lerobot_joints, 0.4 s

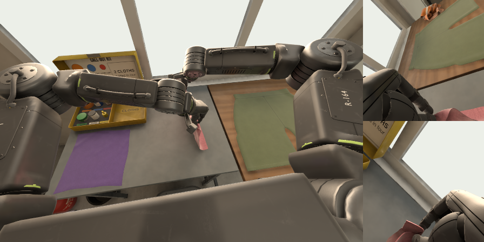R joints 98 36 -101 108 58 -71 77, 554 -89 214, -1 0 -100, 100 4 -1, 0, tips 13 32 103, 14 46 104, 5 38 54, -9 35 49, -18 34 44. L joints 92 17 -93 122 61 -61 51, 364 -109 214, 1 -1 -100, -47 88 -1, 0, tips 13 -32 105, 15 -44 106, 5 -37 54, -9 -36 48, -18 -35 44. Torso joints 738. Base. Head -9 56. Camera 124 -11 595, 55 -8 -83, -15 -99 0
{"right_j1.pos": 98.2, "right_j2.pos": 36.0, "right_j3.pos": -101.0, "right_j4.pos": 107.8, "right_j5.pos": 58.4, "right_j6.pos": -70.9, "right_j7.pos": 77.1, "right_grip.pos": 0, "right_thumb_x.pos": 13.2, "right_thumb_y.pos": 32.4, "right_thumb_z.pos": 102.7, "right_index_x.pos": 14.4, "right_index_y.pos": 46.2, "right_index_z.pos": 103.6, "right_middle_x.pos": 5.5, "right_middle_y.pos": 37.7, "right_middle_z.pos": 54.3, "right_ring_x.pos": -8.6, "right_ring_y.pos": 35.2, "right_ring_z.pos": 48.6, "right_little_x.pos": -18.3, "right_little_y.pos": 34.3, "right_little_z.pos": 44.1, "left_j1.pos": 92.1, "left_j2.pos": 17.3, "left_j3.pos": -93.3, "left_j4.pos": 122.2, "left_j5.pos": 61.4, "left_j6.pos": -60.6, "left_j7.pos": 51.2, "left_grip.pos": 0, "left_thumb_x.pos": 13.1, "left_thumb_y.pos": -31.6, "left_thumb_z.pos": 104.9, "left_index_x.pos": 15.2, "left_index_y.pos": -43.8, "left_index_z.pos": 105.8, "left_middle_x.pos": 5.3, "left_middle_y.pos": -37.5, "left_middle_z.pos": 54.0, "left_ring_x.pos": -8.7, "left_ring_y.pos": -35.8, "left_ring_z.pos": 48.4, "left_little_x.pos": -18.2, "left_little_y.pos": -34.7, "left_little_z.pos": 43.8, "t1.pos": 737.6, "forward.pos": 0.0, "left.pos": 0.0, "turn_left.pos": 0.0, "pan.pos": -8.5, "tilt.pos": 56.2}

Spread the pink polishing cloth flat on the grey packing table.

{"right_j1.pos": 92.4, "right_j2.pos": 20.2, "right_j3.pos": -106.6, "right_j4.pos": 98.3, "right_j5.pos": 51.3, "right_j6.pos": -68.5, "right_j7.pos": 88.1, "right_grip.pos": 0, "right_thumb_x.pos": 13.6, "right_thumb_y.pos": 34.9, "right_thumb_z.pos": 101.9, "right_index_x.pos": 14.7, "right_index_y.pos": 43.9, "right_index_z.pos": 102.8, "right_middle_x.pos": 5.5, "right_middle_y.pos": 37.8, "right_middle_z.pos": 54.4, "right_ring_x.pos": -9.0, "right_ring_y.pos": 35.4, "right_ring_z.pos": 49.0, "right_little_x.pos": -17.7, "right_little_y.pos": 33.9, "right_little_z.pos": 44.1, "left_j1.pos": 84.0, "left_j2.pos": 33.5, "left_j3.pos": -100.9, "left_j4.pos": 130.5, "left_j5.pos": 50.4, "left_j6.pos": -54.2, "left_j7.pos": 46.3, "left_grip.pos": 0, "left_thumb_x.pos": 13.6, "left_thumb_y.pos": -41.3, "left_thumb_z.pos": 102.1, "left_index_x.pos": 15.9, "left_index_y.pos": -34.6, "left_index_z.pos": 102.8, "left_middle_x.pos": 5.3, "left_middle_y.pos": -37.5, "left_middle_z.pos": 53.9, "left_ring_x.pos": -9.0, "left_ring_y.pos": -35.2, "left_ring_z.pos": 48.2, "left_little_x.pos": -17.7, "left_little_y.pos": -33.9, "left_little_z.pos": 44.5, "t1.pos": 737.5, "forward.pos": 0.0, "left.pos": 0.0, "turn_left.pos": 0.0, "pan.pos": -8.5, "tilt.pos": 56.2}
